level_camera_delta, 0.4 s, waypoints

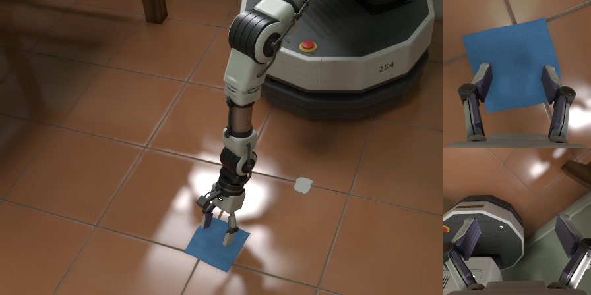R -278 807 1727, 0 100 0, -40 0 92, 96. L -135 1366 1024, -32 89 -31, -70 0 71, 66. Camera 1403, -6 72 69, 100 9 0

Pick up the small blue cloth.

R500500500500500500500 L501522500501500499500
